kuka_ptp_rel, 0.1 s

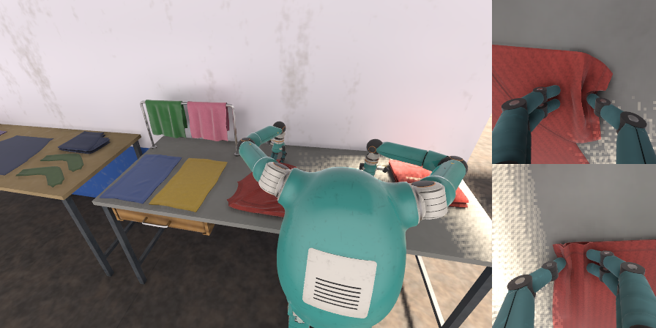R joints 91 55 -68 101 82 -87 -114, 500 -140 818, 0 0 -100, -100 0 0, 30, tips 0 -21 145, 12 26 146, -12 27 146. L joints 87 61 -61 68 -96 86 -6, 610 334 818, 0 0 -100, 86 -51 0, 39, tips 0 28 145, 12 -28 146, -12 -28 146. Torso joints 413. Base. Camera -667 80 1683, 78 28 -55, 30 -95 -6

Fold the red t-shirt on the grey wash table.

R: GRIP(23.2)
R: SET_thumb({thumb_x 0.0, thumb_y 1.2, thumb_z 0.5})
L: GRIP(31.2)
L: SET_thumb({thumb_x 0.0, thumb_y -1.2, thumb_z 0.0})
L: SET_index({index_x 0.0, index_y 1.0, index_z 0.0})
L: SET_middle({middle_x 0.0, middle_y 0.9, middle_z 0.0})
